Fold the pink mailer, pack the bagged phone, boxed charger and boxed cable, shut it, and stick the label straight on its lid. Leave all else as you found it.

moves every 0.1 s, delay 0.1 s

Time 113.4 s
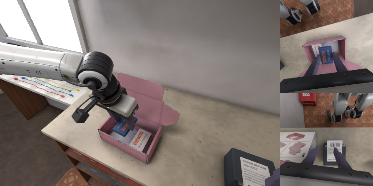C540 R595602269500600500417500556064e636530206 L485600324514596522414501550050e401524300

L482512508
L493509504500499501500
L497504502
hold
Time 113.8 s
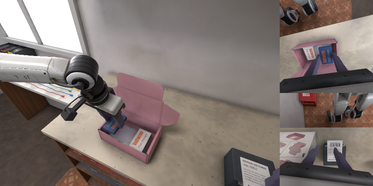C540 R595602269500600500417500556064e636530206 L479603327513597522413500549050e398527298

hold
hold
L504509508500499500500
L506519515
L505531513e510510508
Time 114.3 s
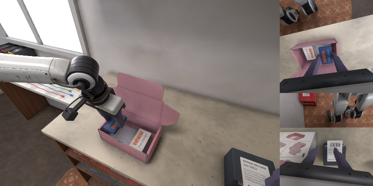C540 R595602269500600500417500556064e636530207 L480606329512597522412500548050e400528300

L503537506e507513506
L501532503e505514504
L501523501e504510503
L500514500
